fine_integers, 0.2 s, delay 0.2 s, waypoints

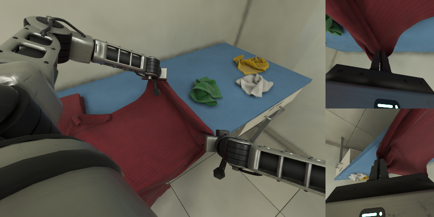R 469 123 875, 52 41 -75, -62 79 0, 4. L 544 499 951, 57 44 -70, -62 79 0, 5. Base. Head 42 45. Camera 101 55 1364, 52 47 -71, 67 -74 0
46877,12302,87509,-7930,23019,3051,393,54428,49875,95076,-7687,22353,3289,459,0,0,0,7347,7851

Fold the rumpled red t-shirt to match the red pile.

45532,12298,87509,-7944,23015,3053,0,53085,49870,95077,-7714,22316,3308,309,1187,-1,4,7330,7859
